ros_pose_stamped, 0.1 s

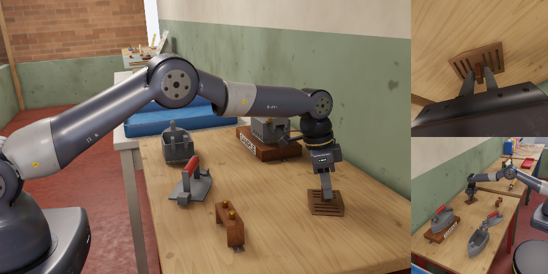R 744 177 35, 19 -5 -98, 25 97 0, 25. Base. Camera 437 -608 471, 2 94 -33, 100 -4 -6
pose: {position: {x: 0.7444, y: 0.1771, z: 0.0349}, orientation: {x: 0.127, y: 0.987, z: -0.010, w: 0.097}}
gripper: {position: 0.0248}
base: {forward: 0.0000, left: 0.0000, turn_left: 0.000}

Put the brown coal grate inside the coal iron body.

pose: {position: {x: 0.7443, y: 0.1769, z: 0.0346}, orientation: {x: 0.127, y: 0.987, z: -0.010, w: 0.097}}
gripper: {position: 0.0000}
base: {forward: 0.0000, left: -0.0001, turn_left: 0.000}
